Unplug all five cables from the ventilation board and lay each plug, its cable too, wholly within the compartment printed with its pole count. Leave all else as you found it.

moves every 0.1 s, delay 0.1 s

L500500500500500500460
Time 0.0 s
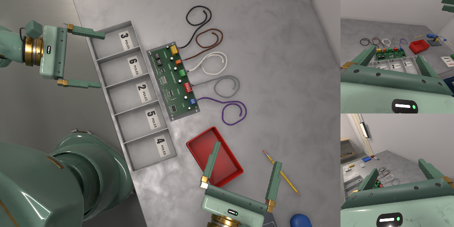C584 R538640247534515593594486468110e504680144 L460662300594535496495501400110e346672328

L503502500500499502460
L509505501500498504460
L519510502500496508461
L528516503500494513500
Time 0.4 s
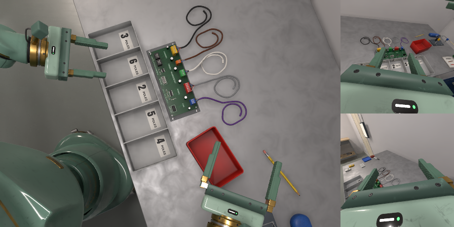C584 R538640247534515593594486468110e504680144 L463664301592539498497501400046e349672328

L533520504499493516500
L535521504499492517500
R499499500 L535521504498492517500
L535520503498492517500
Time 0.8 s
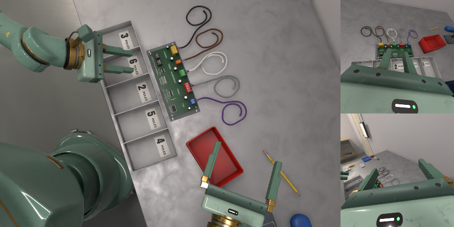C584 R538640247534515593594486468110e504680144 L478673302580559507508501400032e370668329

L534520503497492517500
L534520503497491517500
L534520503496492516500
L534520503496492516500
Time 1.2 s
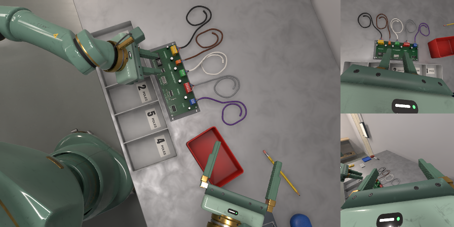C584 R538640247534515593594486468110e505680144 L494682304561578513520500402032e391660323

L532522503496492515500
L528524502496493513500
L521528502498495509500
L513531502
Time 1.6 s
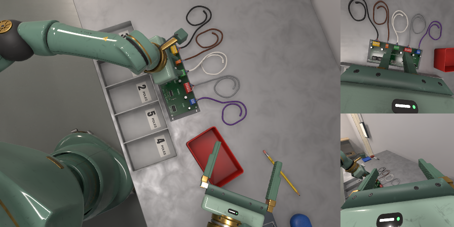C584 R538640247534515593594486468110e505680144 L506691305543589513530500405032e411654309

L507528502
L504521502500500499500
L503513501
L501505500
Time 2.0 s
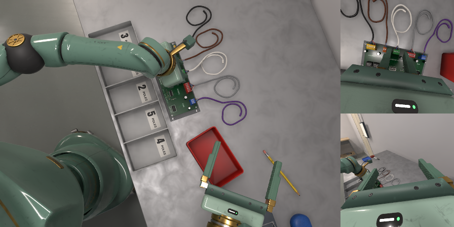C584 R538640247534515593594486468110e505680144 L510702305540591513532500405032e416658302

hold
hold
hold
L500504500
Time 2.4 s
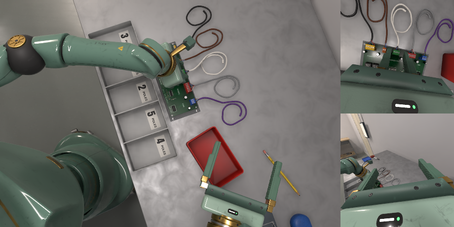C584 R538640247534515593594486468110e505680144 L511704305540591513532500405032e416658302

L500509501
L500511501
L500511500
L499510499
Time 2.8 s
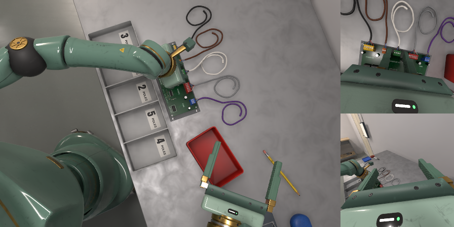C584 R538640247534515593594486468110e505680144 L511708306540591513532500405032e416660301

L499508499
L500504500
hold
hold
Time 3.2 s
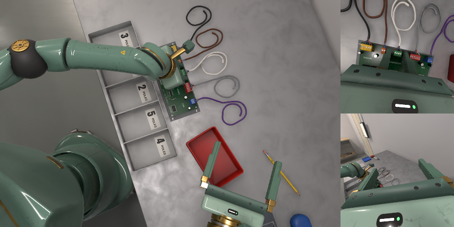C584 R538640247534515593594486468110e505680144 L511711306540591513532500405032e416662301

L499499500500499500468
hold
L499500501500500500500
hold
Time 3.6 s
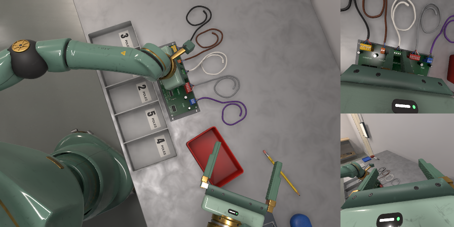C584 R538640247534515593594486468110e505680144 L511711306540591514532500405019e416662301

hold
hold
L500496497502500501500
L501494495503500501500
R499499499 L499493500499500499500
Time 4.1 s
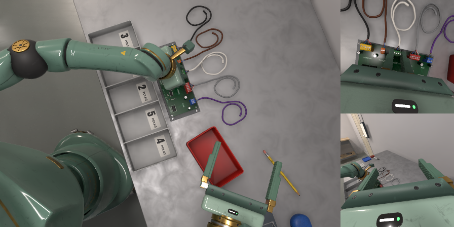C584 R538640247534515593594486468110e505680144 L511711306540591514532501405019e416662300

L497492506494500497500
L499492501500500499500
L501492495508500502500
L500492499501500500500
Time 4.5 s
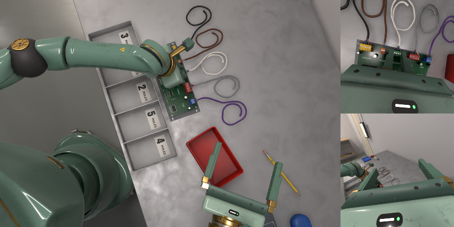C584 R539640246534515593594486468110e504680144 L511710306541591510532496405019e415662301

R499499499 L498492505492500497500
L499492501499500499500
R498499499 L500492496510500502500
L500492498503500499500
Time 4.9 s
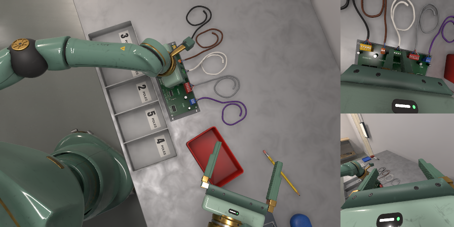C584 R538640247534515593594486468110e504680144 L511710306539591511532498405019e416661301

R498499499 L498492503491500496500
L498493503494500497500
R499500500 L500499499503500501500
R501500500
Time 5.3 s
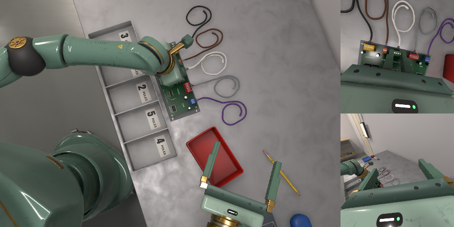C584 R538640247534515593594486468110e504680144 L510707306541591510532496405019e415661302

hold
hold
hold
hold
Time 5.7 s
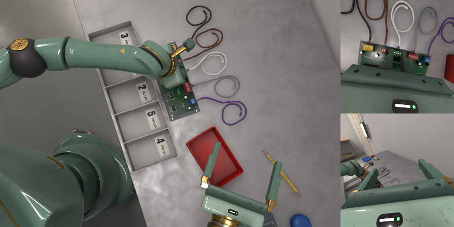C584 R538640247534515593594486468110e504680144 L511708306540591513532500405019e416660301

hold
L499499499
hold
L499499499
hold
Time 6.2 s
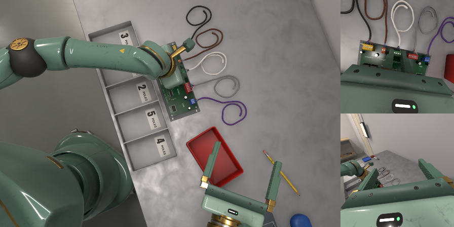C584 R538640247534515593594486468110e504680144 L511708305540591513532500405019e416661301

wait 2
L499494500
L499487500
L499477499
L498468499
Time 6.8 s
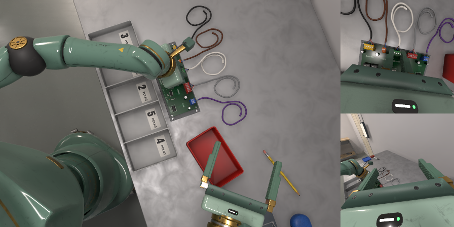C584 R538640247534515593594486468110e505680144 L510705305540591513532500405020e415660302

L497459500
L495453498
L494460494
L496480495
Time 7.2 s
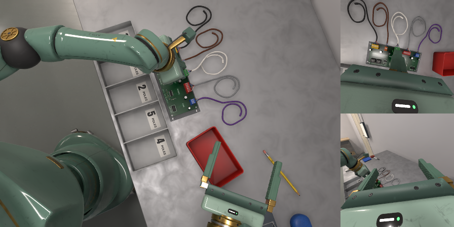C584 R538640247534515593594486468110e504680144 L509688305540591513532500405000e415652305

hold
hold
L501504500500500500534
L502511500
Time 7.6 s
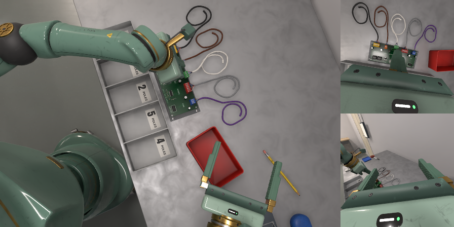C584 R538640247534515593594486468110e504680144 L508683304540591513532500405000e415650305

L504521500
L507530501
L508533501
L507532501
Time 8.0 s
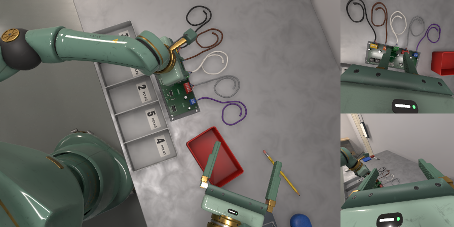C584 R538640247534515593594486468110e505680144 L510692304540591513532500405034e416654303

L505523501
L503514501
L501507500
hold
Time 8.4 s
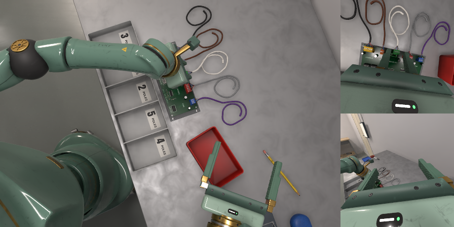C584 R538640247534515593594486468110e505680144 L513703305540591513532500405034e418658299

hold
hold
hold
L500503500501498500494
L501507500502496500500
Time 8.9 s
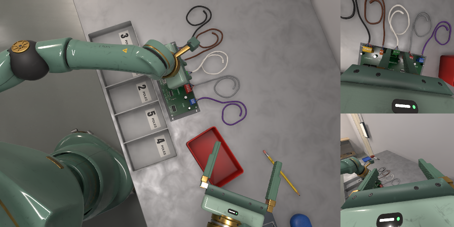C584 R538640247534515593594486468110e505680144 L513703304540591513532500405034e418658299

L501510500501496501500
L501511500501496501500
L500511500
L500510500
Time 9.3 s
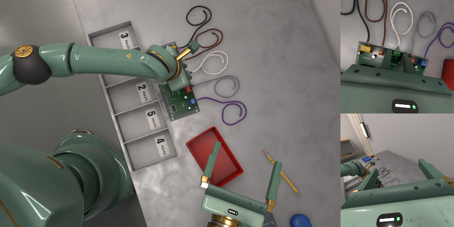C584 R538640247534515593594486468110e505680144 L514708305538591517538502407028e420659296

L499508500
L500506499
L500504500
hold
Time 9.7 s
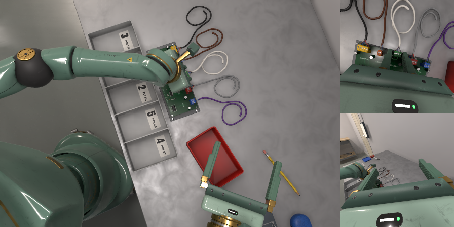C584 R538640247534515593594486468110e505680144 L514711305538591518539502408028e420660295

L500504500499500500472
hold
hold
hold
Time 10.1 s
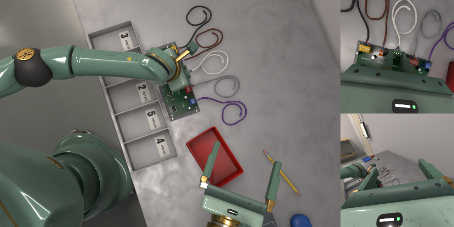C584 R538640247534515593594486468110e504680144 L514711305538590518539502408019e420660295

hold
hold
L500498497
L499492497
L498480499
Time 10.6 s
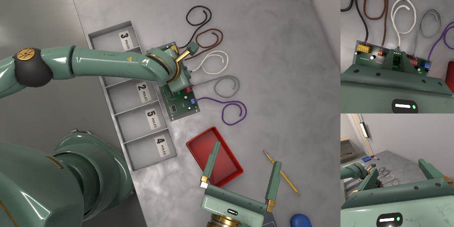C584 R538640247534515593594486468110e504680144 L514711305538591518538502408019e420661295

L497471500
L496466499
L497463498
L497462499
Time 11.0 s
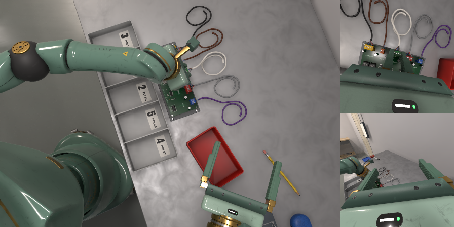C584 R538640247534515593594486468110e505680144 L513702304539591518539502408019e419657299

L496461499
L496461498e500478505
L495463496
L489469487500503500500
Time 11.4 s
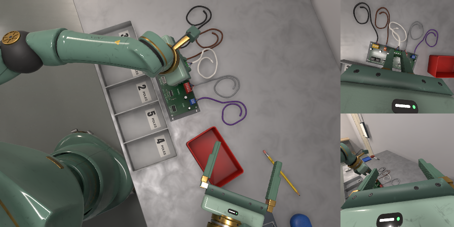C584 R538640247534515593594486468110e505680144 L511685304539591518539502408019e419648301

L482476478500505500500
L477487470499507500500
L474496464499509501500
L472501461499510501500
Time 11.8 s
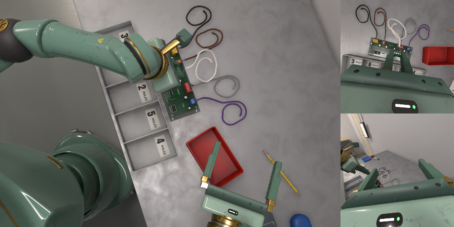C584 R538640247534515593594486468110e504680144 L504673295540590515532502405019e415646306

L472502461499509501500
L472502461499509501500
L472502461499509501500
L472502460499509501500
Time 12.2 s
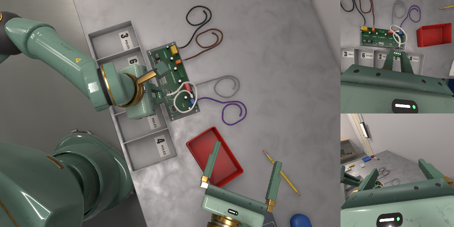C584 R538640247534515593594486468110e504680144 L492673279542590509519501402019e411648311

L472502460499510501500
L472502461499510501500
L472501462499509500500
L475501465499508500500
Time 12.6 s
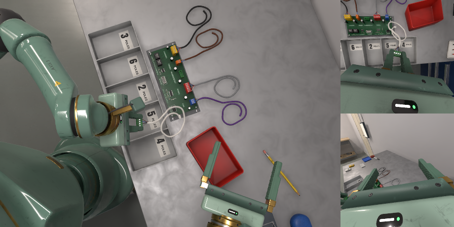C584 R538640247534515593594486468110e504680144 L480674262542591503505501400019e410647312

L480502471499507501500
L486501480499505501500
L491500487499503500500
L495500493
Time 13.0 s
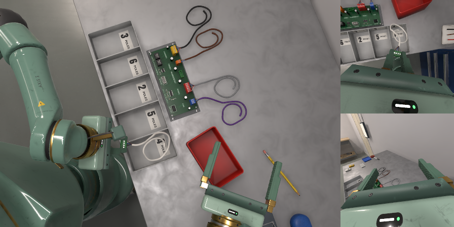C584 R538640247534515593594486468110e504680144 L471675250542591498495500400019e411645311

hold
hold
L500500500
hold
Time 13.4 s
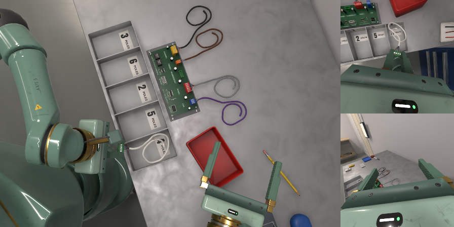C584 R538640247534515593594486468110e504680144 L470675248542591497494500400019e411645311

hold
hold
hold
hold
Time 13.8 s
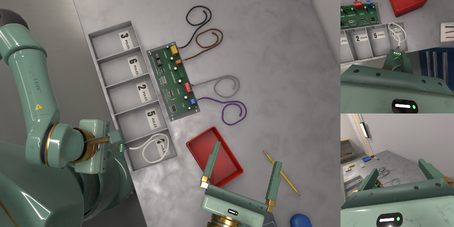C584 R538640247534515593594486468110e504680144 L470675248542591497494500400019e411645311

L499506500e500508499
L499514499e499515499
L498525499501501500500e498522498
L497533497501500501500
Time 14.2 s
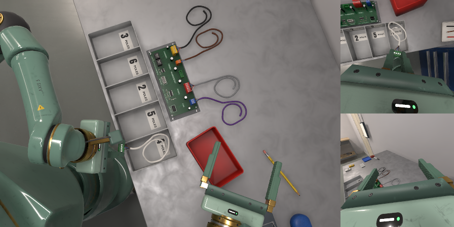C584 R538640247534515593594486468110e505680144 L470677248542591497494500400019e411648311

L495533494499495505500
L494528490498491509500
L497525484498490511500
L501522480497490512500
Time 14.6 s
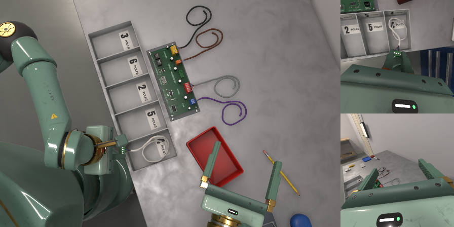C584 R538640247534515593594486468110e505680144 L468690247537593499498499400019e412655308

L505520482496490513500
L508517487496490513500
L509512497495490512500
L510507505494490512500
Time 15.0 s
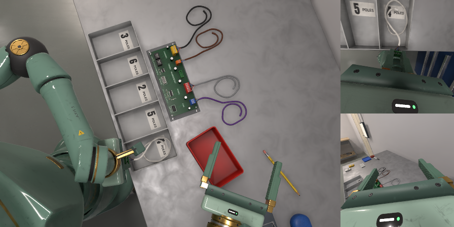C584 R538640247534515593594486468110e505680144 L470701239517599499517496401019e419655299

L509508508495491510500
L507511507497493508500
L504515504498496504500e499513495
L501517501
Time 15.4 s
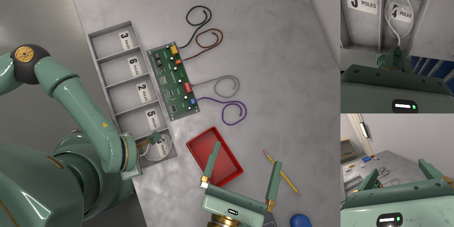C584 R538640247534515593594486468110e505680144 L474706241501600493531493405019e421657295

L499516501
L499514500
L500508500
hold
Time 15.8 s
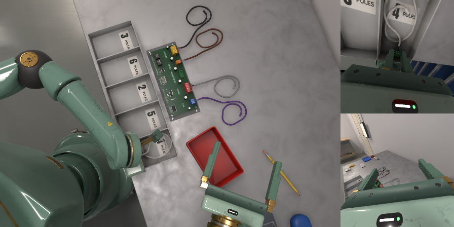C584 R538640247534515593594486468110e504680144 L474713241501600492532492406019e419662294

hold
L500501501500500500513
hold
hold
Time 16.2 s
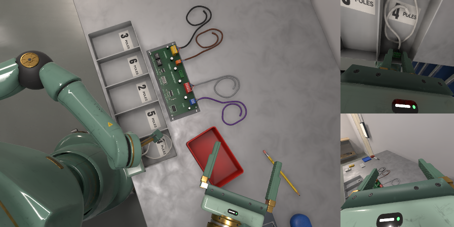C584 R538640247534515593594486468110e504680144 L474713241501600492532492406025e419663294

L499499499
L499498499
L500493500
L500485500
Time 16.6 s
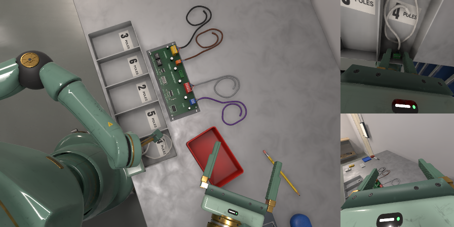C584 R538640247534515593594486468110e504680144 L474713242501600492532492406032e419663294

L500475500
L501468501500500500495
L506467506501500499500
L512471513502500497500
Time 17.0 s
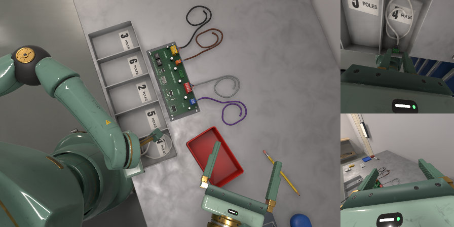C584 R538640247534515593594486468110e504680144 L475703242501600492532492406027e421656296

L524482524504499492500
L534492534507499488500
L539498540508499486500
L541500542507499485500
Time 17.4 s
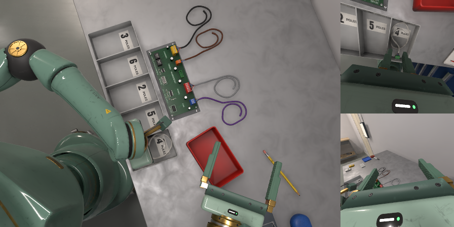C584 R538640247534515593594486468110e504680144 L485695252512599498532494405027e421651297

L540501542508499485500
L540501542508499485500
L540501540508499484500
L538503538508499485500
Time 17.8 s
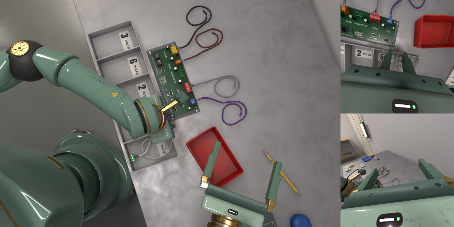C584 R538640247534515593594486468110e504680144 L503694269532594509532498405027e420654297

L531511530506500489500
L523518520504500493500
L514519510
L507515504
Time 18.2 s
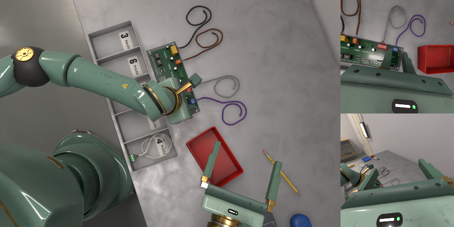C584 R538640247534515593594486468110e504680144 L517699282546587516532500405027e421657294

L502509501
hold
hold
hold
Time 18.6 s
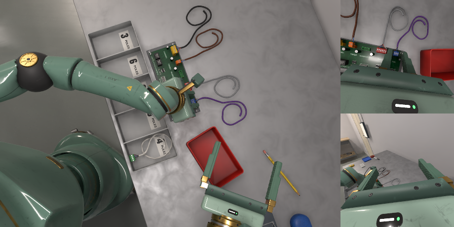C584 R538640247534515593594486468110e504680144 L518703283547587516532500405027e422659292

hold
L500504500
L500510500
L500512500
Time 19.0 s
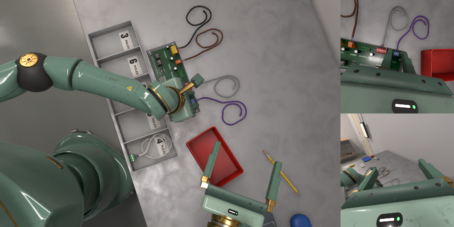C584 R538640247534515593594486468110e504680144 L519704283547587517532501405027e422659292

L499513500
L499511500
L499509500
hold
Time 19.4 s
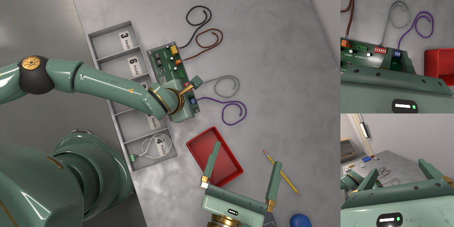C584 R538640247534515593594486468110e504680144 L519709283547587517532500405027e421662291

hold
L500500500500500500473
hold
hold
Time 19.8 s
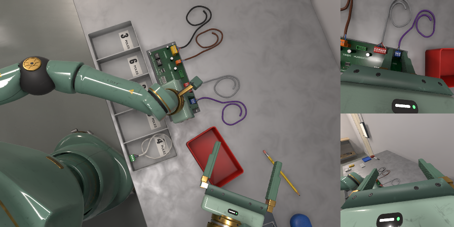C584 R538640247534515593594486468110e504680144 L519710283547587516532500405014e421662291

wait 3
L499496500
L499492500
L500488500
L500483500
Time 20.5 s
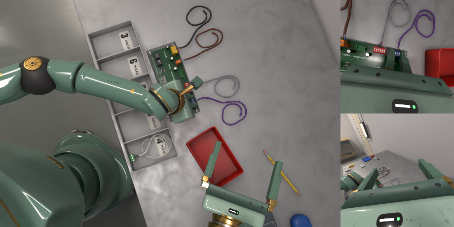C584 R539640247534515593594486468110e504680144 L519710283546587516532500405014e421662291

L499479500
L499481500
L499474500
L498464499
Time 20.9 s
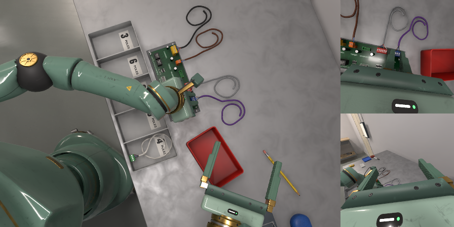C584 R538640247534515593594486468110e504680144 L518702283547587517532500405014e422659292

L498457498
L497453499
L497452499
L494453502
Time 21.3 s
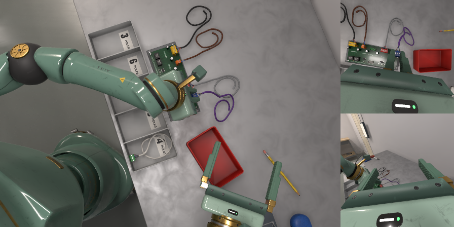C584 R538640247534515593594486468110e504680144 L517682283547587517532501405014e422651294

L486457507
L477463514
L469476521499501500500
L463489525
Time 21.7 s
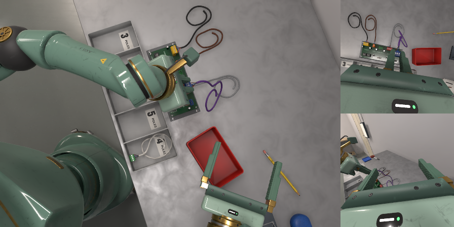C584 R538640247534515593594486468110e504680144 L511666286548586517532501405014e420642300

L460498527
L459501528500501501500
L459502528
L459503527
